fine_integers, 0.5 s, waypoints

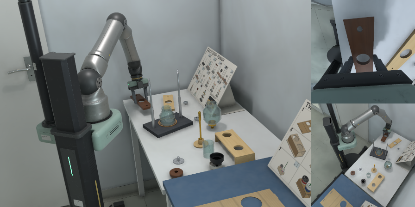R 571 39 56, -14 -15 -98, 73 -68 0, 59. Base. Camera -1237 -926 954, 82 40 -41, 40 -91 -9
57126,3910,5579,27920,12215,-2832,5933,0,0,0

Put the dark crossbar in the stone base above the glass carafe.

51989,-2571,16922,30822,3652,-3171,4545,-5,-5,1
